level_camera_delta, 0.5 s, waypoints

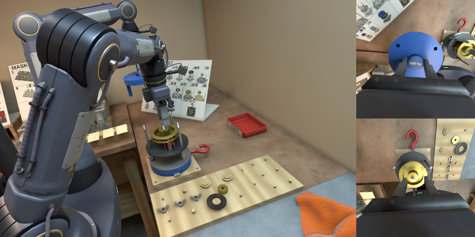R -97 318 640, 0 100 0, 32 0 -95, 46. L -189 212 893, 0 100 0, 28 0 -96, 43. Base. Camera 525, -7 45 89, 99 16 0

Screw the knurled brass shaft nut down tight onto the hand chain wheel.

R573483430500469500496 L500498500500500500490 B500500500
